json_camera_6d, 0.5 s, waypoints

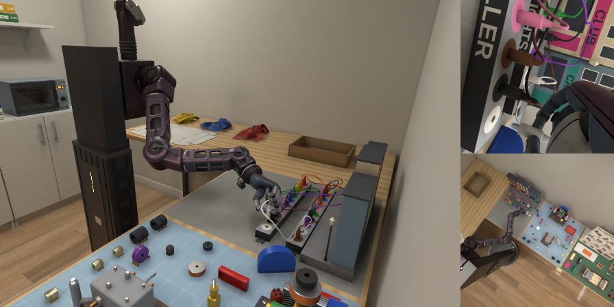R 105 165 765, -12 76 -64, 99 6 -12, 1, tips 16 29 90, 17 48 92, 6 38 53, -9 36 47, -19 35 43. Base. Camera 490, 3 -94 -35
{"arm": {"position": [0.105, 0.165, 0.765], "rotation": [0.052, 0.645, 0.762, 0.991, 0.059, -0.117], "gripper": 0.001, "thumb": [0.016, 0.029, 0.090], "index": [0.017, 0.048, 0.092], "middle": [0.006, 0.038, 0.053], "ring": [-0.009, 0.036, 0.047], "little": [-0.019, 0.035, 0.043]}, "base": [0.000, 0.000, 0.000]}

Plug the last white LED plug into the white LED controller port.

{"arm": {"position": [0.104, 0.181, 0.768], "rotation": [0.053, 0.643, 0.764, 0.992, 0.057, -0.117], "gripper": 0.000, "thumb": [0.016, 0.038, 0.086], "index": [0.017, 0.040, 0.088], "middle": [0.006, 0.038, 0.052], "ring": [-0.009, 0.036, 0.047], "little": [-0.018, 0.035, 0.043]}, "base": [0.000, 0.000, 0.000]}
